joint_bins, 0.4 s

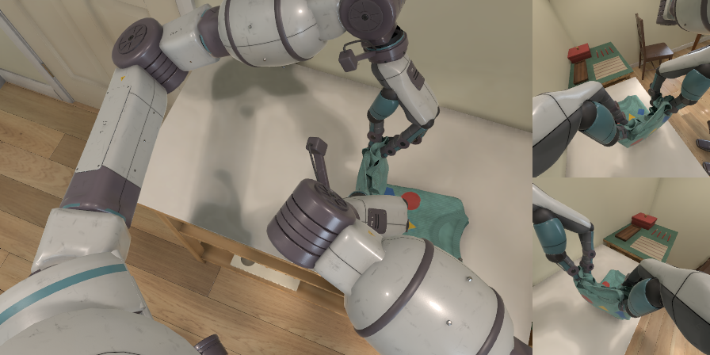R joints 130 16 -74 126 70 -116 146, 570 129 1010, 10 37 -92, 79 -59 -15, 4, tips 17 60 151, 30 80 154, 6 87 153. L joints 115 55 -55 104 108 -89 3, 669 202 1033, -32 -5 -94, -56 81 15, 0, tips 21 -46 154, 31 -65 155, 7 -64 154. Torso joints 282. Base. Camera 339 -27 1743, 16 37 -92, 86 -51 -6

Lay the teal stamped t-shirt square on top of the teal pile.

128 128 127 126 127 128 127 0 128 128 128 128 128 128 128 128 128 128 127 127 125 127 128 127 0 128 128 128 128 128 128 128 128 128 128 131 128 126
